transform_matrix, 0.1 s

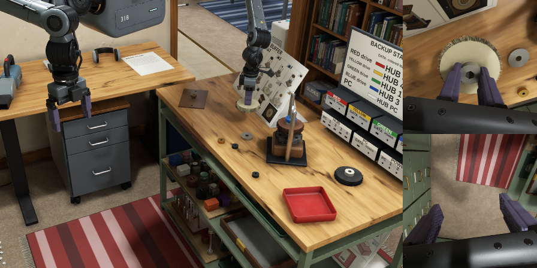R 300 -463 394, 0 0 -100, 0 100 0, 94. L 299 422 113, 0 0 -100, 56 -83 0, 29. Base. Camera 1325 -1101 1099, -54 64 -54, 75 66 3
right matrix: -1.000 -0.001 -0.001 0.300 -0.001 1.000 0.001 -0.463 0.001 0.001 -1.000 0.394; gripper: 0.094
left matrix: 0.828 0.560 -0.003 0.299 0.560 -0.828 -0.001 0.422 -0.003 -0.001 -1.000 0.113; gripper: 0.029
base: 0.000 0.000 0.000

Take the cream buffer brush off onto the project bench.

right matrix: -1.000 -0.001 -0.001 0.300 -0.001 1.000 0.000 -0.463 0.001 0.000 -1.000 0.394
left matrix: 0.827 0.562 0.002 0.271 0.562 -0.827 0.000 0.430 0.002 0.001 -1.000 0.067; gripper: 0.000
